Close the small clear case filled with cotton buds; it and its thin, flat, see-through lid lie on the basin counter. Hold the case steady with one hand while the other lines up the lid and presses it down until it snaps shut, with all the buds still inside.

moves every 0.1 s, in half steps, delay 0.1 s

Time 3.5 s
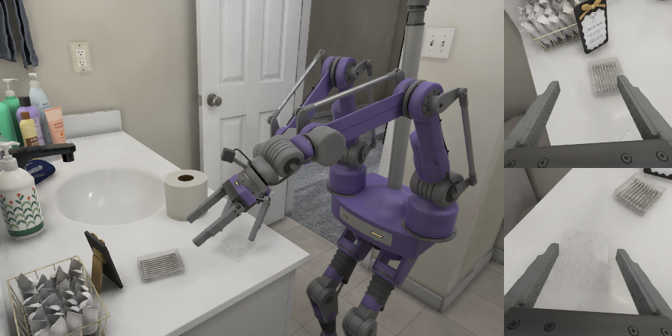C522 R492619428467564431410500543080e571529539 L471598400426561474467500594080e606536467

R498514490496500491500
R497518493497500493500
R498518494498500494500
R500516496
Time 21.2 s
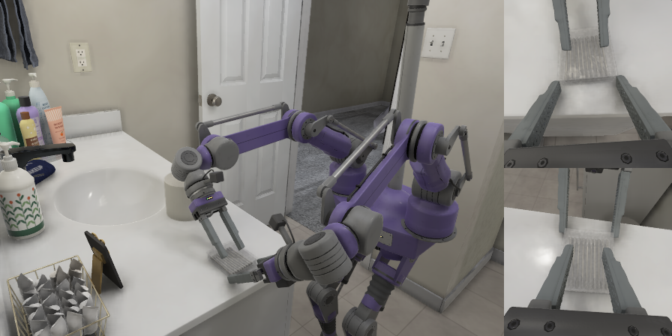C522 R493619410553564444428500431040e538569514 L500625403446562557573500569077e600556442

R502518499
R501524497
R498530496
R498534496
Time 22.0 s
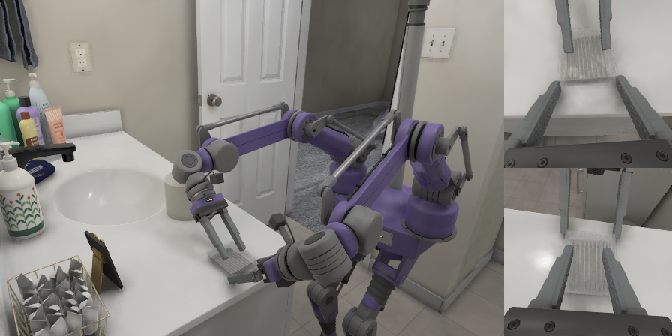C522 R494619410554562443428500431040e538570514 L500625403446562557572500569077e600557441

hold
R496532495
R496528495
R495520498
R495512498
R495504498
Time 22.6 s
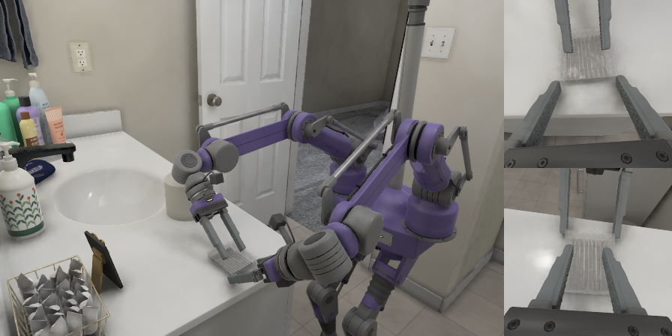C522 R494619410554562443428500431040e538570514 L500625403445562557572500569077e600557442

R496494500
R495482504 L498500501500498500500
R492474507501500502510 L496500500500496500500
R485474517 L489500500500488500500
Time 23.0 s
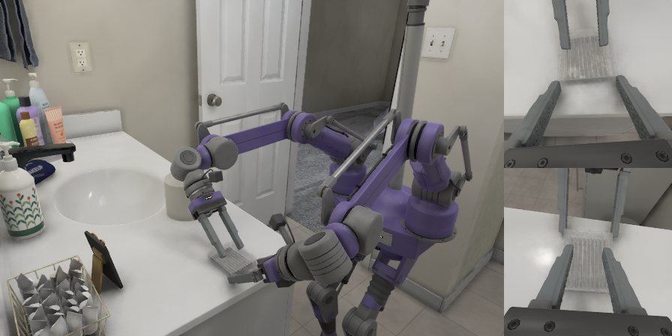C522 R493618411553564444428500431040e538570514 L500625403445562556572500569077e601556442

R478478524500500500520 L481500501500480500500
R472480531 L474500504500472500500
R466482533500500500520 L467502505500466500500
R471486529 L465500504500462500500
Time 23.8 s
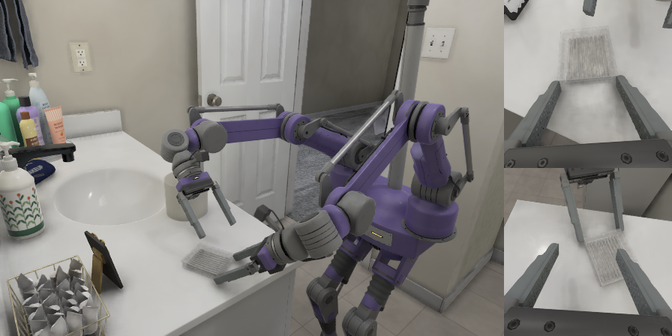C522 R484610420553564444428500431080e534572517 L488625404427562529537500593077e603546451

L459500506500462500500
R500502500 L457502507500462500500
L460500508500464500500
L464500506500470500500
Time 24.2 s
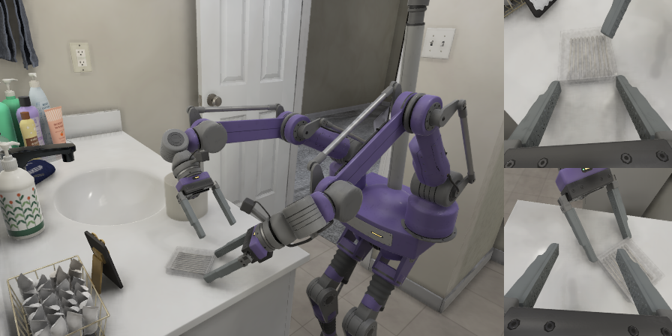C522 R484610420553564444428500431080e534572517 L481625405422562511513500599077e602543458

L469500504500476500500
L481500501500484500500
L492500501501492502500
L498502501
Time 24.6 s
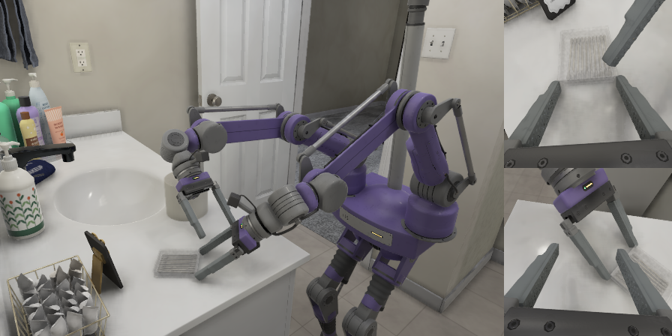C522 R484610420553564444428500431080e534572517 L473625407422562493491500600077e601542461

L500502500500500500510
hold
L500500500
L504498500
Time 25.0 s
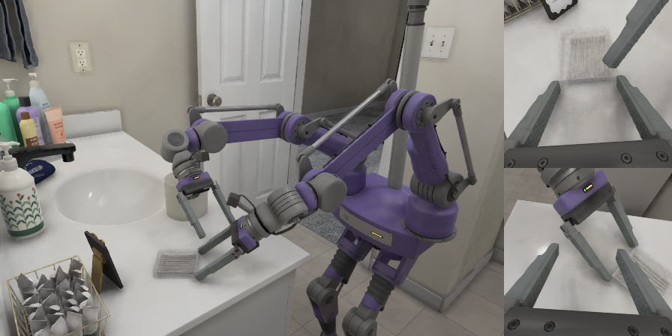C522 R484610420553564444428500431080e534572517 L473625407422562493490500600080e600542461

L514494503
L530482505
L543468504
L547458504
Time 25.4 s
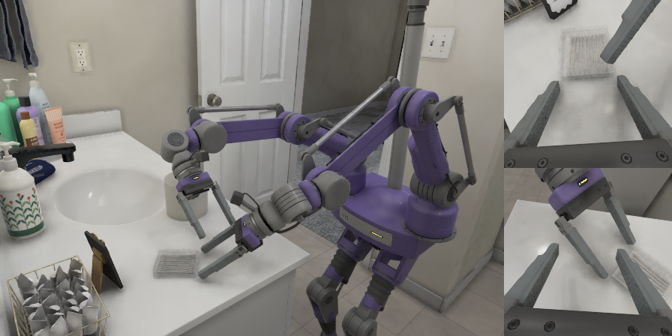C522 R484610420553564444428500431080e534572517 L476623407422562493490500600080e603540462

L543456504
L528468504
L513482501
hold
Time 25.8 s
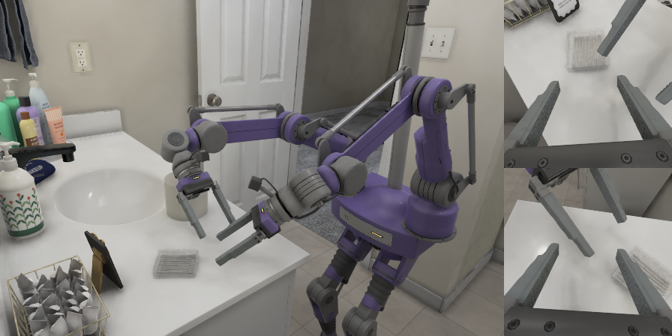C522 R484610420553564444428500431080e534572517 L485614408422562493490500600080e611534466

hold
L500500500
hold
hold
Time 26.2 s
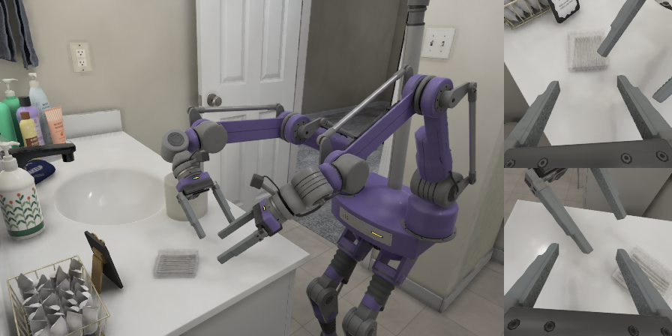C522 R484610420553564444428500431080e534572517 L485613408422562493490500600080e612533466

hold
hold
hold
hold
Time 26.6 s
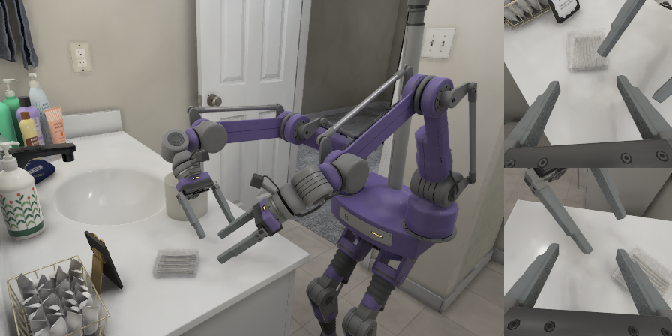C522 R484610420553564444428500431080e534572517 L485613408422562493490500600080e612533467

hold
hold
hold
hold
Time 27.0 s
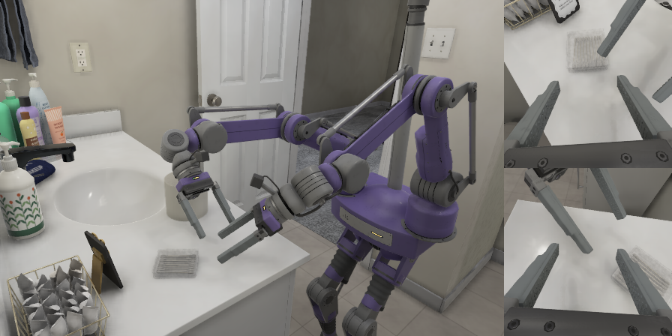C522 R484610420553564444428500431080e534572517 L485613408422562493490500600080e612533467

done
